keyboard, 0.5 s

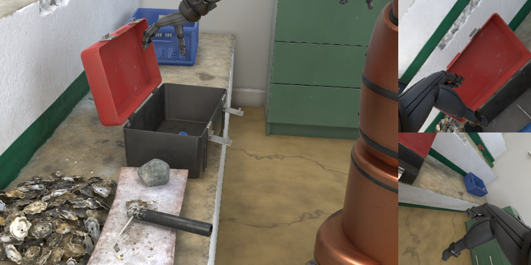R 476 272 1669, 0 100 0, -64 0 77, 81, tips 13 -10 103, 18 89 104, 3 90 105, -11 90 102. L -79 375 1463, -14 99 6, 97 15 -19, 81, tips 13 11 103, 17 -89 104, 3 -89 105, -10 -90 103. Camera 667, 1 39 92, 100 -3 0

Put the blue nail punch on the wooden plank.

L> d47 f50 s33 k7 q7 l7
